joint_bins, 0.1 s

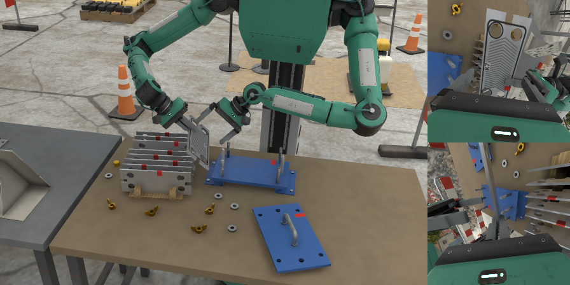R joints 22 56 -39 108 101 -77 10, 434 -236 1089, -24 67 -71, 24 -66 -71, 5. L joints 50 17 -84 111 35 -55 114, 443 -161 1107, 25 -66 -71, 25 -66 71, 110. Torso joints 909. Base. Camera 1679 280 1879, -80 -28 -53, -34 94 1

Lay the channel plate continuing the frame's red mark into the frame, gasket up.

128 128 128 128 128 128 128 1 127 126 128 125 128 129 127 255 128 128 128 128
